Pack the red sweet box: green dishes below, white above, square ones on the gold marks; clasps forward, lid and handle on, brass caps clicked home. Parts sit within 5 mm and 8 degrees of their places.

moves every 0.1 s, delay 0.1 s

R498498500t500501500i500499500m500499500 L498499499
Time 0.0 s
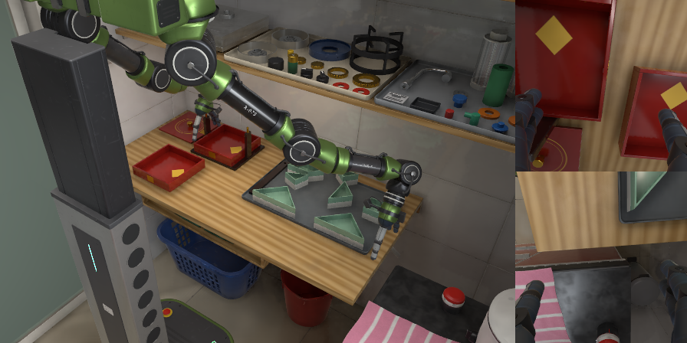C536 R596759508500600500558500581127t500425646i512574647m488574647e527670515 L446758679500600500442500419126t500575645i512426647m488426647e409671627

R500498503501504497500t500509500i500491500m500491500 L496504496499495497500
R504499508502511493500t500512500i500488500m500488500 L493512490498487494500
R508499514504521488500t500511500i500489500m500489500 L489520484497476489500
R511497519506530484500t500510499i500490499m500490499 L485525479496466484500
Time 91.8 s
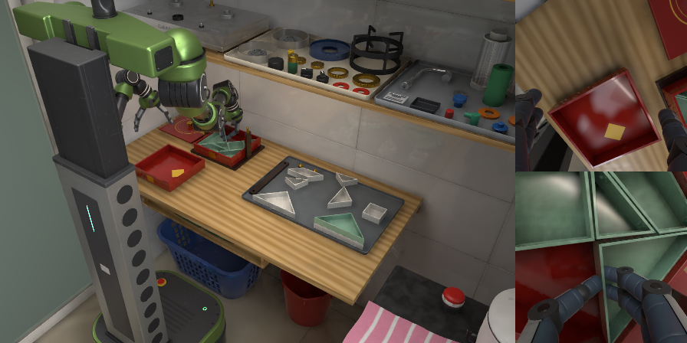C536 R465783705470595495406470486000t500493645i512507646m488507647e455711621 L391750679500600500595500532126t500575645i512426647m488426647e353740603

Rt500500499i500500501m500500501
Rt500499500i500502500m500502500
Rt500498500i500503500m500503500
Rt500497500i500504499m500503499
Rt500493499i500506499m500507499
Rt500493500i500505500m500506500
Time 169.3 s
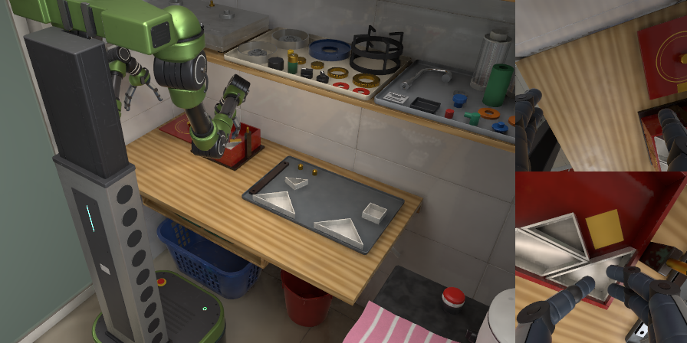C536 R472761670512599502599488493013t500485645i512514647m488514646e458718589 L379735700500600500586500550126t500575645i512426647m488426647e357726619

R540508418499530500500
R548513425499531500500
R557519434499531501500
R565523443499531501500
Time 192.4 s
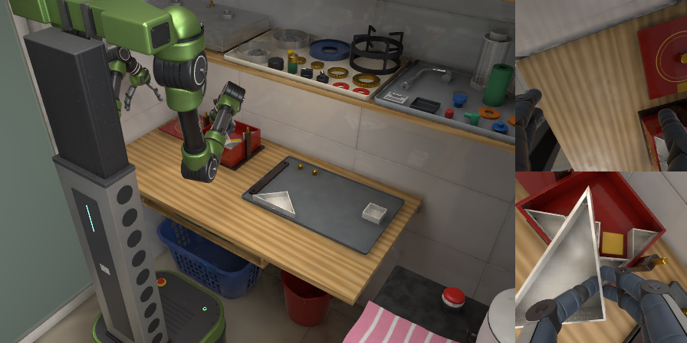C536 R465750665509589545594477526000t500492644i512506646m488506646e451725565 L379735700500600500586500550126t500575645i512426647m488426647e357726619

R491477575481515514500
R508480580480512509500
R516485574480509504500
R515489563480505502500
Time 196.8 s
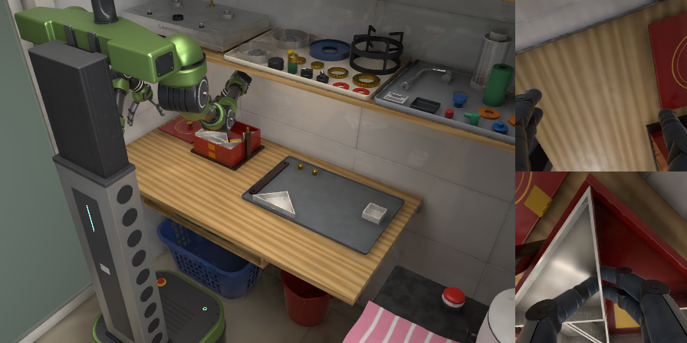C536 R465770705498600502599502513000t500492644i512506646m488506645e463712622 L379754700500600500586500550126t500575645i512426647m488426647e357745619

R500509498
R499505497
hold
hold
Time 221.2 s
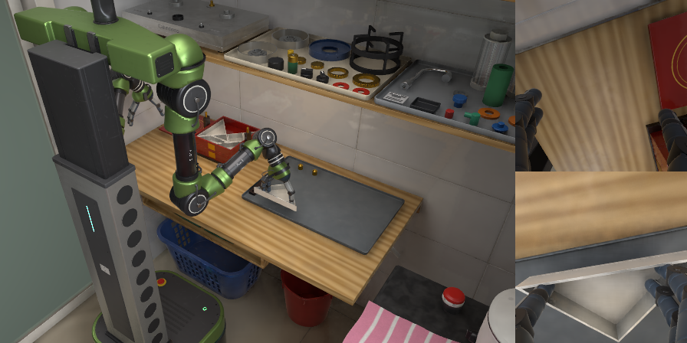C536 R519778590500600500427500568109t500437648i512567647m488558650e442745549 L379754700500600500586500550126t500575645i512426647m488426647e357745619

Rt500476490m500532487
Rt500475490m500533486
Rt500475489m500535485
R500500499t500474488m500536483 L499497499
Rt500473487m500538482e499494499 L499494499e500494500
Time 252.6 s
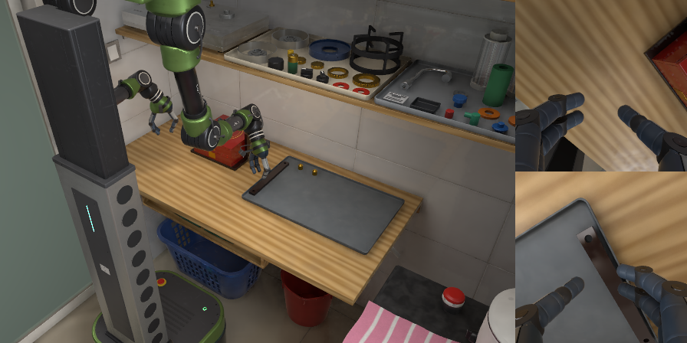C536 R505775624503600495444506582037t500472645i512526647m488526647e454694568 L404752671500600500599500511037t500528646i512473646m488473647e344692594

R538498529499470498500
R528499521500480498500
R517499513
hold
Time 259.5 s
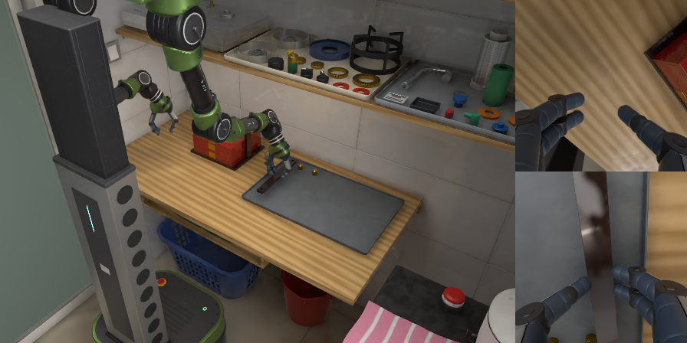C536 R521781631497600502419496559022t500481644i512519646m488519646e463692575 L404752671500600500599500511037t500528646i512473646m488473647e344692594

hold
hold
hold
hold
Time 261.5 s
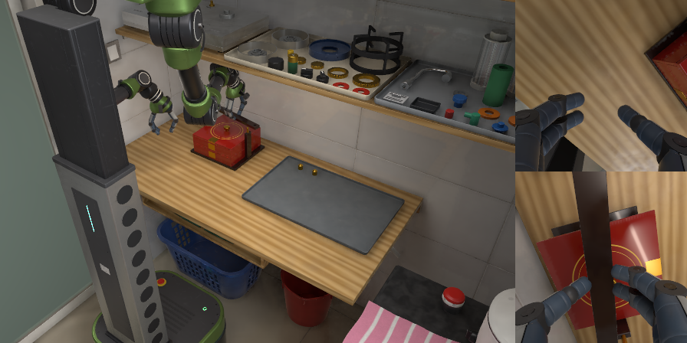C536 R476745689498600497431496428022t500481644i512519646m488519646e453687592 L404752671500600500599500511037t500528646i512473646m488473647e344692594

R473505513501490501500
hold
hold
hold
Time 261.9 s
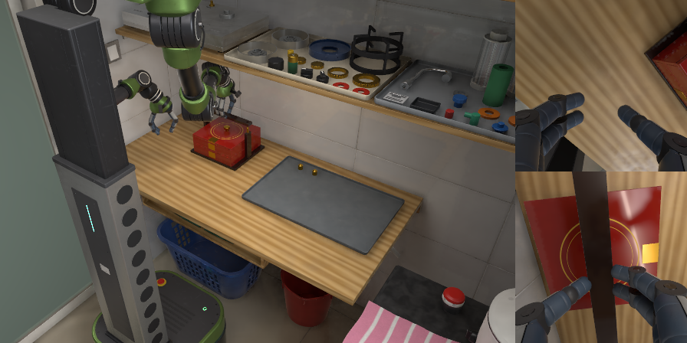C536 R467747694497600497440496420022t500480644i512519646m488519646e450685596 L404752671500600500599500511037t500528646i512473646m488473647e344692594

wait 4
R501499498
hold
hold
hold
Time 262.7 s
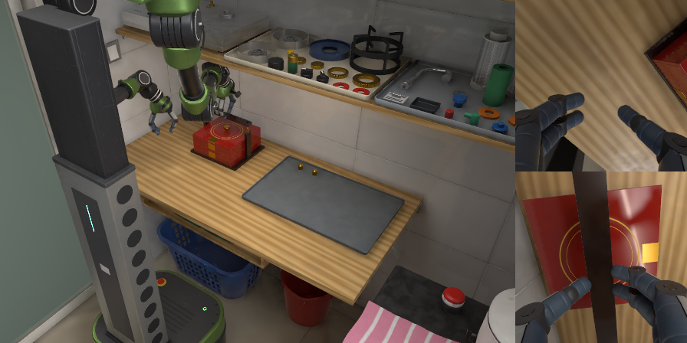C536 R467747694497600498440496420022t500480644i512519646m488519646e450686595 L404752671500600500599500511037t500528646i512473646m488473647e344692594

hold
R500502499499500500500
R500504498498500500500
R500506498
R500506498498500500500
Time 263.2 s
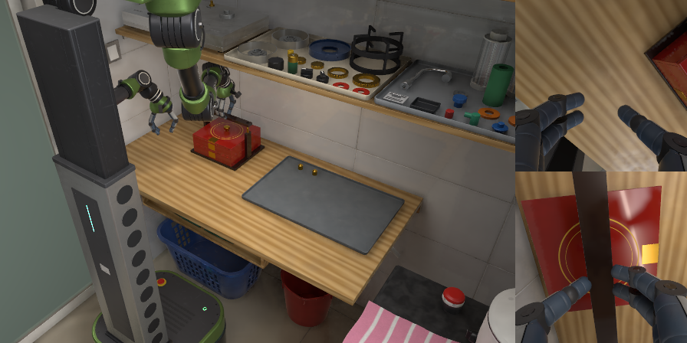C536 R467748694497600496440495420022t500480644i512519646m488519646e451685596 L404752671500600500599500511037t500528646i512473646m488473647e344692594

R500506499
R500505499
R500505499
R500505499
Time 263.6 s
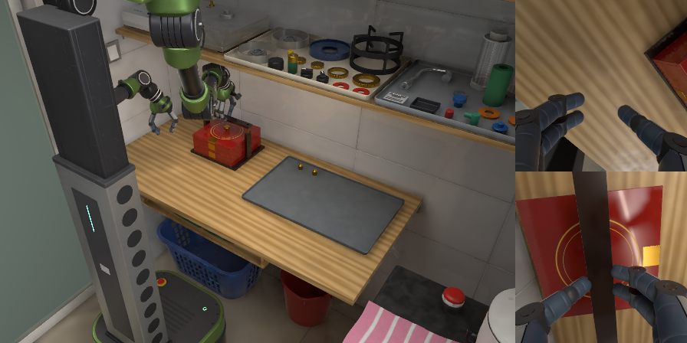C536 R467750694497600495440494420022t500480644i512519646m488519646e451685597 L404752671500600500599500511037t500528646i512473646m488473647e344692594

hold
R500502499
hold
hold
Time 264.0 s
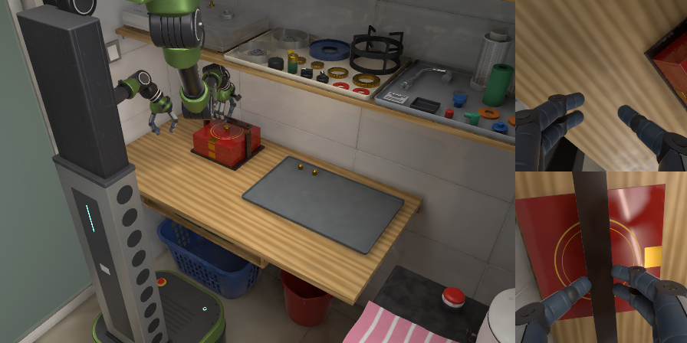C536 R467751694497600495440494420022t500480644i512519646m488519646e451685597 L404752671500600500599500511037t500528646i512473646m488473647e344692594

hold
R500503498
R500506498
R500508498
R500508499
R500507499t500522491i500477490
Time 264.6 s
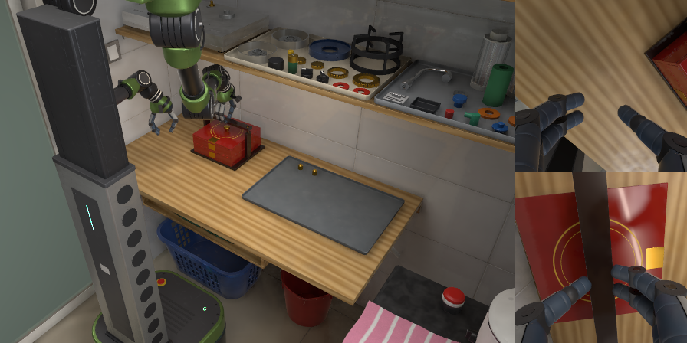C536 R467753694497600495440494420022t500480644i512519646m488519646e451685597 L404752671500600500599500511037t500528646i512473646m488473647e344692594

R500507499
R500507499
R500506498
R500504499
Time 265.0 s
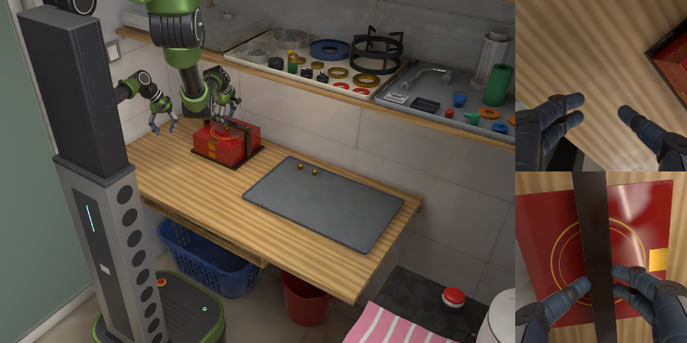C536 R467756694497600495440494420022t500480645i512519646m488519646e451684598 L404752671500600500599500511037t500528646i512473646m488473647e344692594

hold
hold
hold
hold
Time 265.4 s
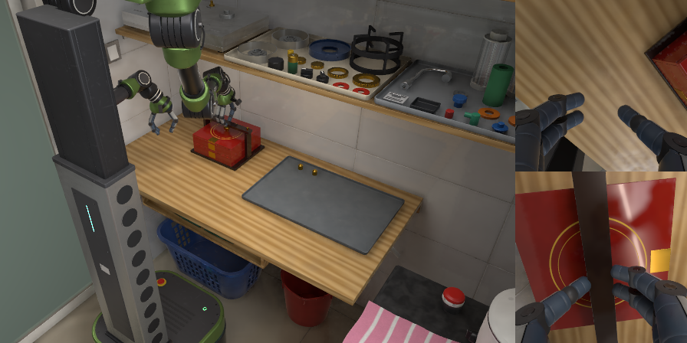C536 R467756694497600495440494420022t500480645i512519646m488519646e451684598 L403752671500600500599500511037t500528646i512473646m488473647e344692594

Rt500512496i500488496m500488496
Rt500499500i500499500m500499500
Rt500498500i500501500m500501500
Rt500498500i500503500m500503500
Rt500497500i500504500m500504500
Ri500503500m500503500
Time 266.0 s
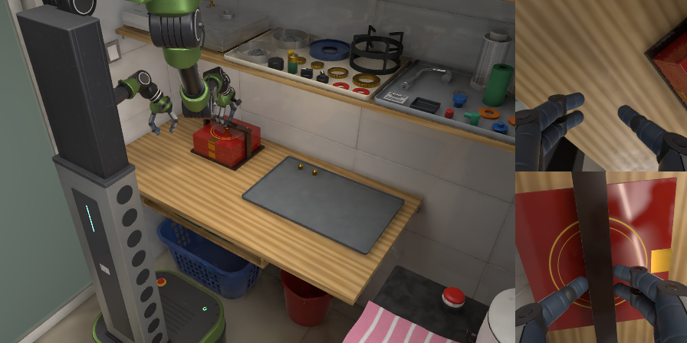C536 R467757694497600495440494420028t500477645i512521646m488521647e451684598 L404752671500600500599500511037t500528646i512473646m488473647e344692594

Rm500503500
Ri500502500
R500492498t500499500
R500480498
R509469494500502501500t500499501
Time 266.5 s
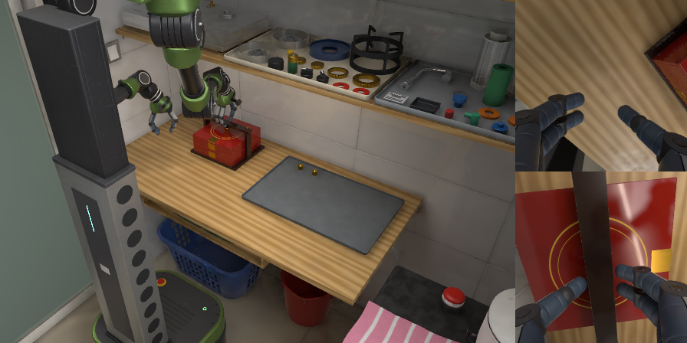C536 R467756694497600495440494420033t500475645i512524647m488525647e451684598 L404752671500600500599500511037t500528646i512473646m488473647e344692594

R525463487499505501500
R545467478499508501500
R561477471499511501500
R571488465498513501500
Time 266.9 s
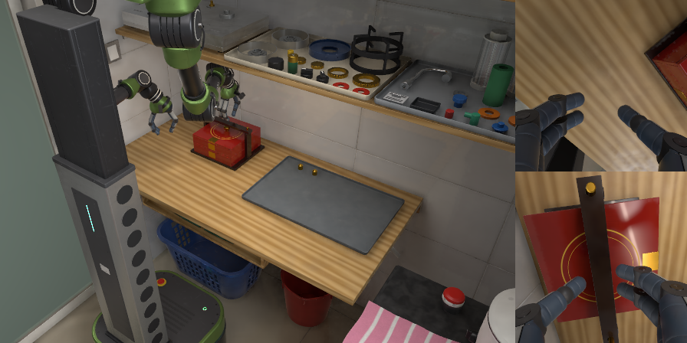C536 R473746691496600495437494423034t500474646i512525647m488525647e453686595 L403752671500600500599500511037t500528646i512473646m488473647e344692594

R576494464498515502500
R577499463498516502500
R577503463498517502500
R576509463498517501500
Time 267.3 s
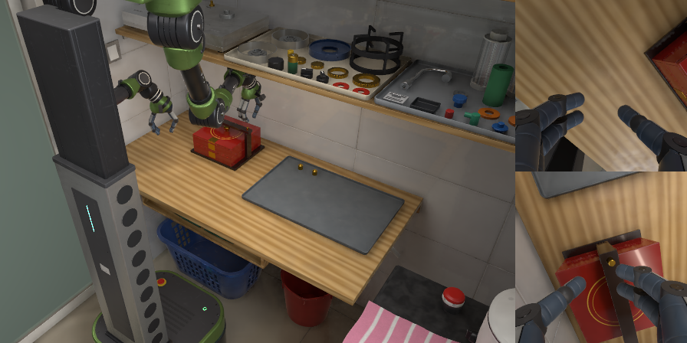C536 R496744680493600494426491433034t500474646i512525647m488525647e459687589 L404752671500600500599500511037t500528646i512473646m488473647e344692594

R576515463498517501500
R575519464499516501500
R573523464499515501500
R567524466499514501500
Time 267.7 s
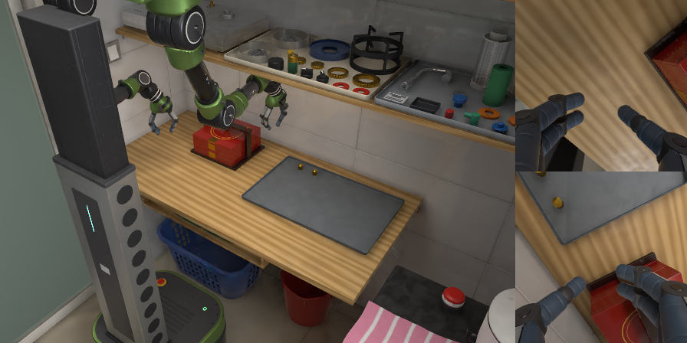C536 R520748668490599494415488448034t500474646i512525647m488525647e467687588 L404752671500600500599500511037t500528646i512473646m488473647e344692594

R560522470499512501500
R550519474500509501500
R541514480500507500500
R529510485
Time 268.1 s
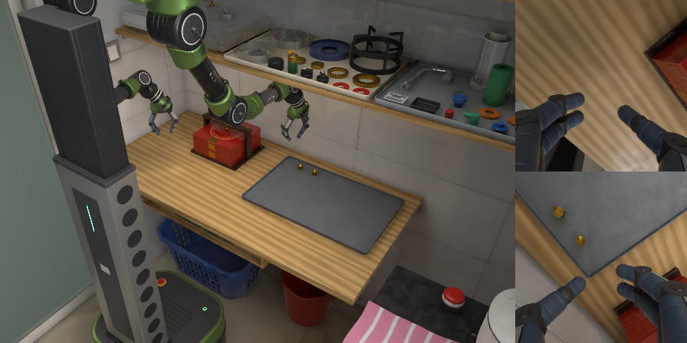C536 R538754659487599494410486460034t500474646i512525647m488525647e477684588 L404752671500600500599500511037t500528646i512473646m488473647e344692594

R517505491
hold
hold
hold
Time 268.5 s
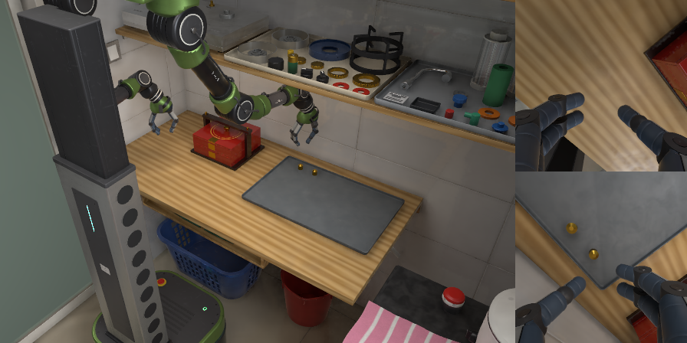C536 R547758654486599495408485464034t500474646i512525647m488525647e481682589 L404752671500600500599500511037t500528646i512473646m488473647e344692593

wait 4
R498499500
hold
hold
hold
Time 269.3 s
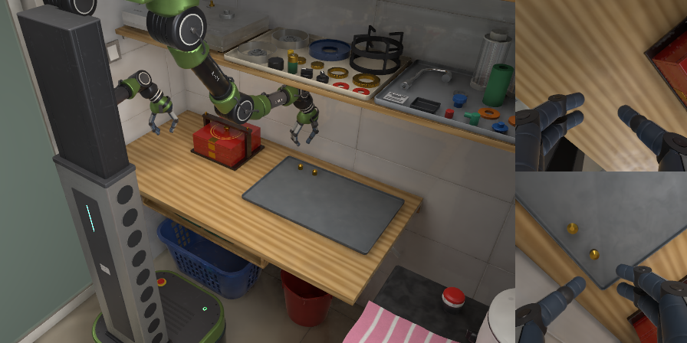C536 R547758654487599495408486464034t500474646i512525647m488525647e481682589 L404752671500600500599500511037t500528646i512473646m488473647e344692593

hold
R499501499 L499502500
R499507499e501507501 L499508500e500508501
R500517500e501515502 L499517499e500517501
R500526500e502523502 L499527499e500525500
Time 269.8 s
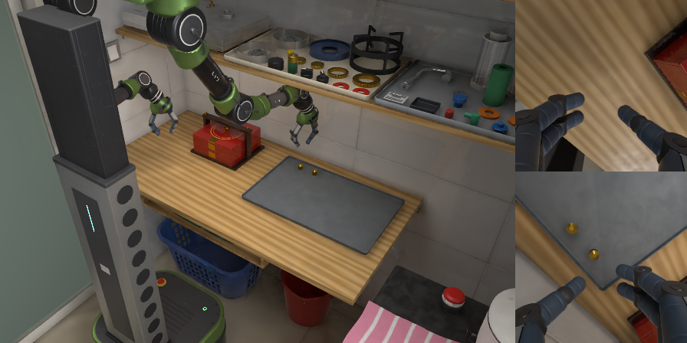C536 R547759654487599495408486464034t500474646i512525647m488525647e481682589 L404754671500600500599500511037t500528646i512473646m488473647e344692594

R500531500e502526502 L499532499e500528500
R499531499e501527501 L499532499e500529501
R499530499e501528501 L499530500e500528501
R499528499e501528501 L499528499e500529501
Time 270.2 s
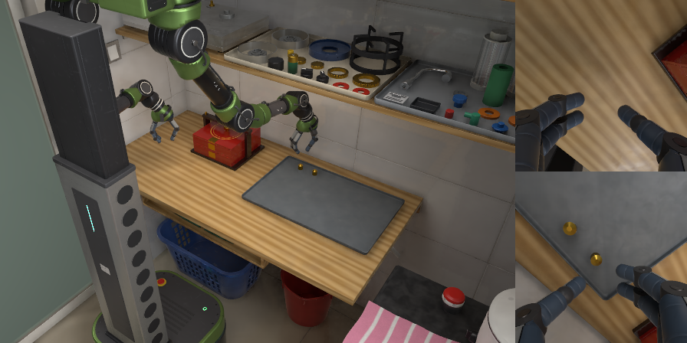C536 R547769654487599495408486464034t500474646i512525647m488525647e481690589 L404763671500600500599500511037t500528646i512473646m488473647e344701594

R499524499e500529500 L500524499e500529501
R499516499e499524499 L500516499e500524500
hold
hold
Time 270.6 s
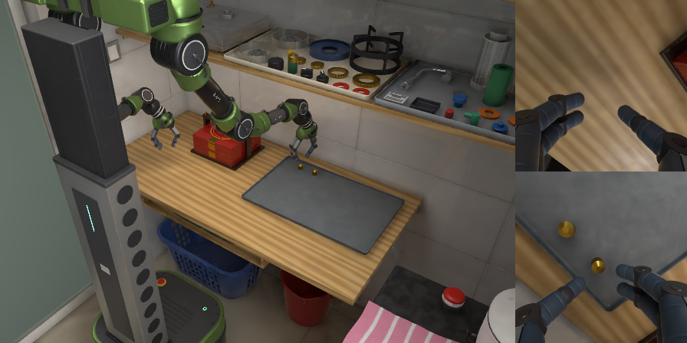C536 R547776654487599495408486464034t500474646i512525647m488525647e481699589 L404771671500600500599500511037t500528646i512473646m488473647e344709593

hold
hold
R500512499
R500524500 L499500500
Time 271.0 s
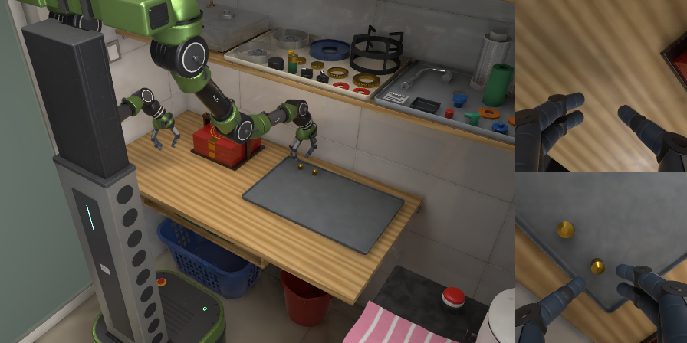C536 R547777654487599495408486464034t500474646i512525647m488525647e481701589 L404771671500600500599500511037t500528646i512473646m488473647e344711593

R500532499
R499532499
R499522499
R499512499
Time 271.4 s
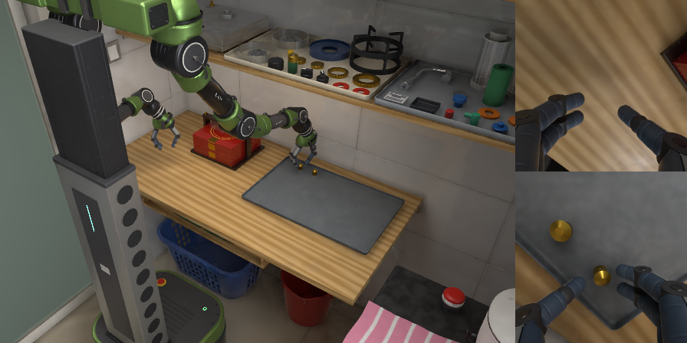C536 R547786654487599495408486464034t500474646i512525647m488525647e483698591 L404771671500600500599500511037t500528646i512473646m488473647e344711594

hold
hold
hold
hold
Rt500506500i500495500m500495500
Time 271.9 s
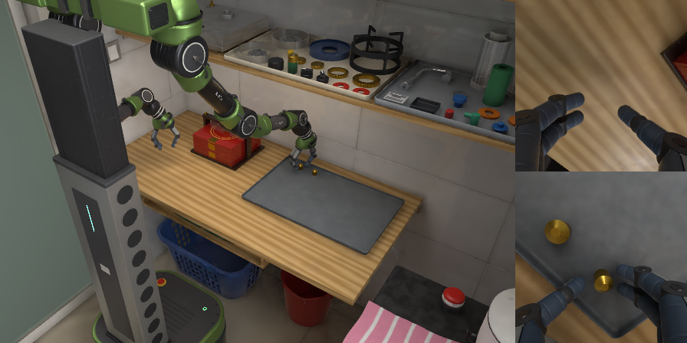C536 R547788654487599495408486464034t500474646i512525647m488525647e484697592 L404771671500600500599500511037t500528646i512473646m488473647e344711593

hold
Rt500506500i500495500m500495500
Rt500506500i500495500m500495500
Rt500506500i500495500m500495500
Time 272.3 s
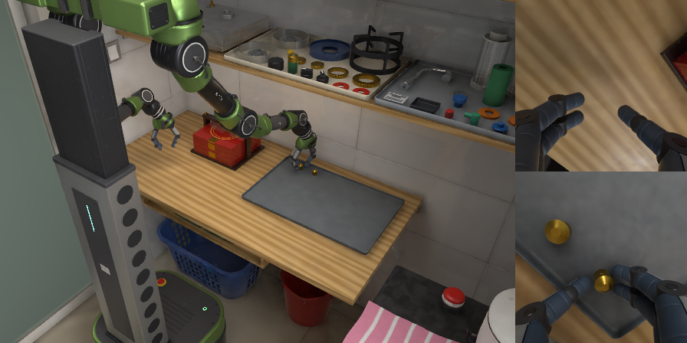C536 R547788654487599495408486464024t500480646i512520647m488520647e484697592 L404771671500600500599500511037t500528646i512473646m488473647e344711594

Rt500506500i500495500m500495500
Rt500506500i500495500m500495500
Rt500501500i500495500m500495500
Rt500506498i500496499m500496499
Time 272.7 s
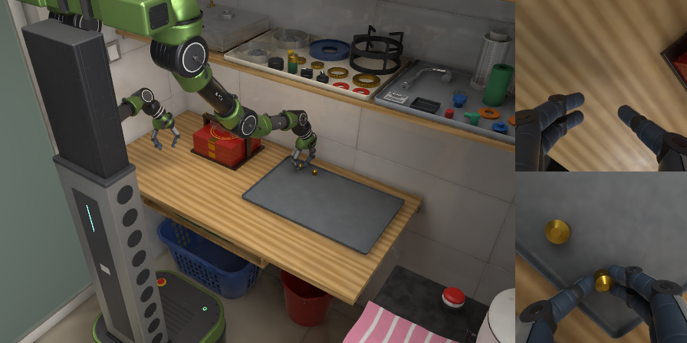C536 R547788654487599495408486464014t500485646i512516647m488516647e484697592 L404771671500600500599500511037t500528646i512473646m488473647e344711594

Rt500516492i500489495m500489495
Rt500525487i500483492m500482492
Rt500526485i500481491m500481491
Ri500480491m500480491
